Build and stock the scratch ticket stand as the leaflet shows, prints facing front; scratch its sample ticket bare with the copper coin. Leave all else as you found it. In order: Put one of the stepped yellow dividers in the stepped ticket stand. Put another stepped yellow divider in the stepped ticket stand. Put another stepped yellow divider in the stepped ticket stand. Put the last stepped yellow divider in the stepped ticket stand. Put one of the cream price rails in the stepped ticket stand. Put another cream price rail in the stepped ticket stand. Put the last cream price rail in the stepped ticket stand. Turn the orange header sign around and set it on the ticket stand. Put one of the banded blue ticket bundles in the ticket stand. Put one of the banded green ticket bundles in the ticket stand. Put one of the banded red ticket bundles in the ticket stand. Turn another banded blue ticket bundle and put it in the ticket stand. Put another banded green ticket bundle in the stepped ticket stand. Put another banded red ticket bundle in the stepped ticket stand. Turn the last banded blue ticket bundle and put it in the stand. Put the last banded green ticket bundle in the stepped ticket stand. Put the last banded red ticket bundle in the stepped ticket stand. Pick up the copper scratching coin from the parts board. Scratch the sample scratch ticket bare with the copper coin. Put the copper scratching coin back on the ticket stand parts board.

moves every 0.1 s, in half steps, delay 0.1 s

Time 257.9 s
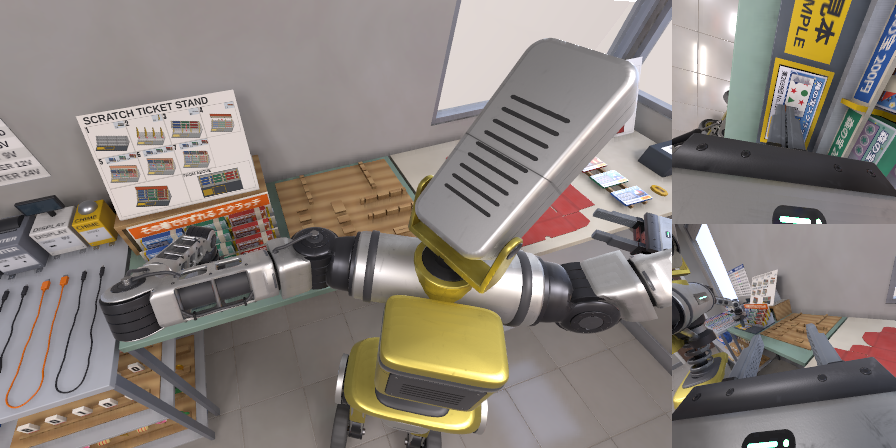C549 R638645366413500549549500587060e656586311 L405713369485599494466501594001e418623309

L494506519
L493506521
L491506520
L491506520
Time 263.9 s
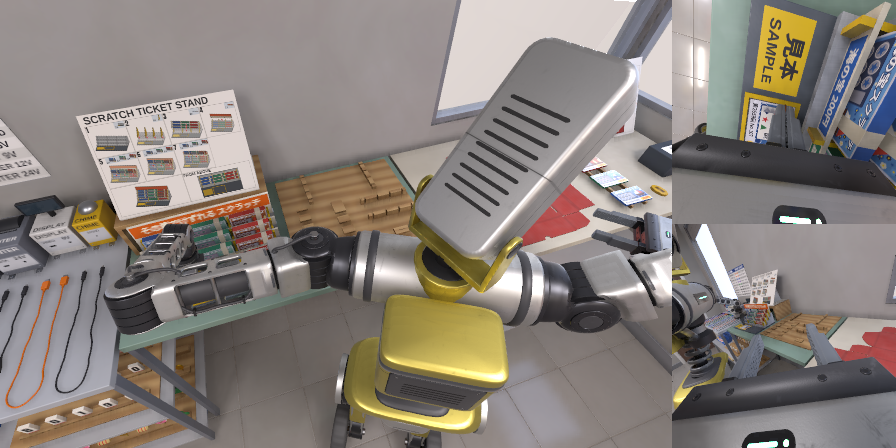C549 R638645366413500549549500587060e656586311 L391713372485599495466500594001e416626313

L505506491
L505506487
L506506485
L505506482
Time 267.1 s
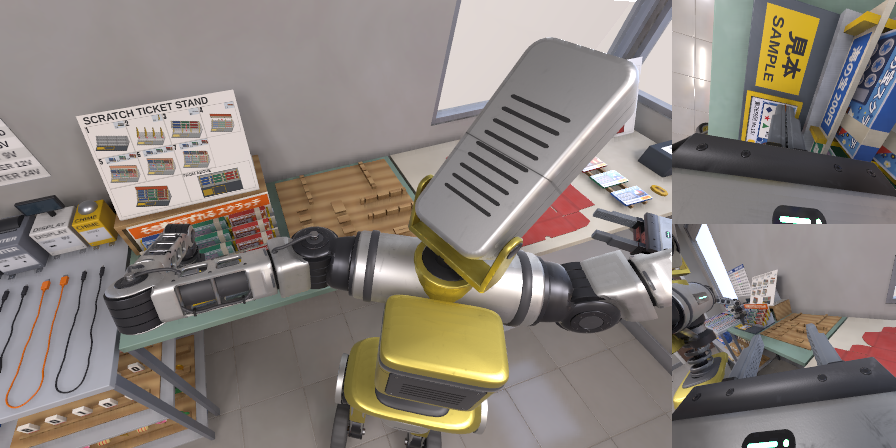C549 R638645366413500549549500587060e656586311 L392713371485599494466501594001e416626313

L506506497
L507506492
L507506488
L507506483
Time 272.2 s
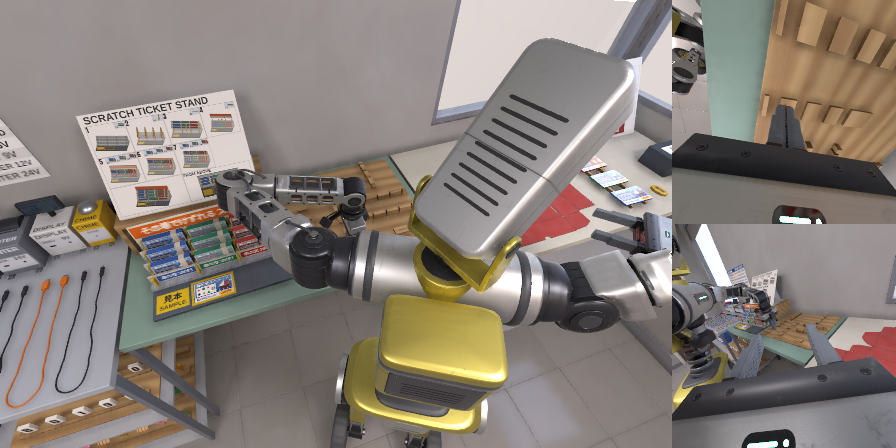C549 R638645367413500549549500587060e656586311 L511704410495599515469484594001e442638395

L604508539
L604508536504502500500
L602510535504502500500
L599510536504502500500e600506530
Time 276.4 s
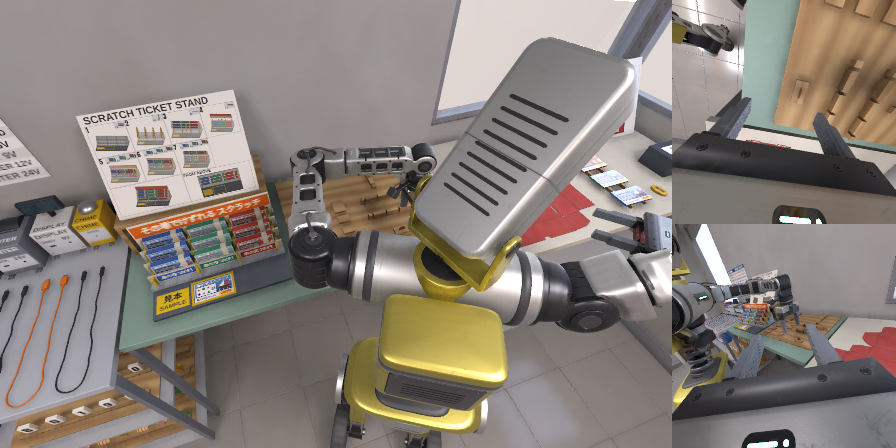C549 R638645367413500549549500587060e656586311 L552687413500600501470499595090e480635410

L505472482
hold
hold
L500500500
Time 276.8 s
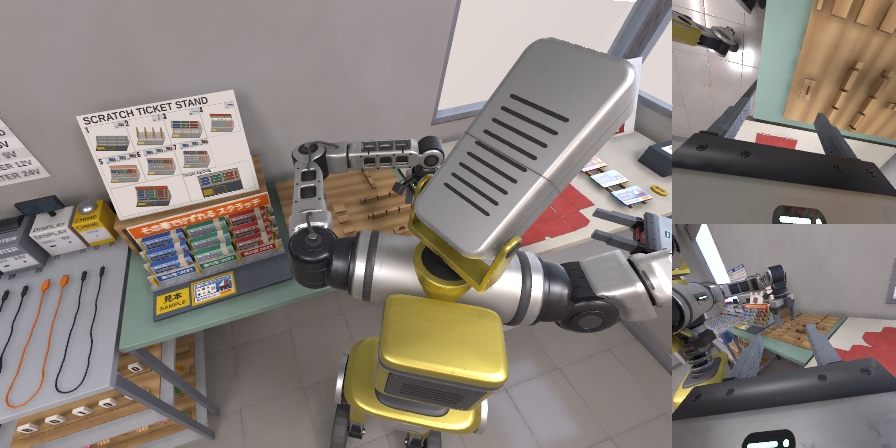C549 R638645367413500549549500587060e656586311 L553682409500600501470499595090e481633410

hold
hold
hold
hold
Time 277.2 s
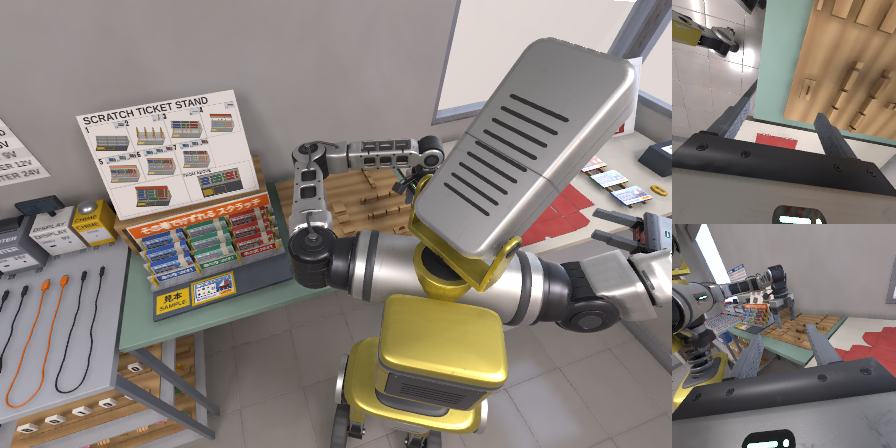C549 R638645367413500549549500587060e656586311 L553682409500600500470500595090e481633410

hold
hold
hold
hold
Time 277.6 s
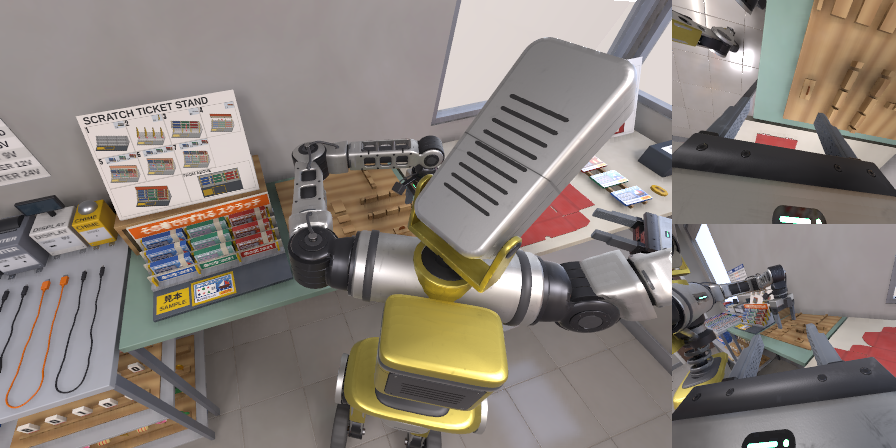C549 R638645367413500549549500587060e656586311 L553682409500600500470500595090e481633410

done
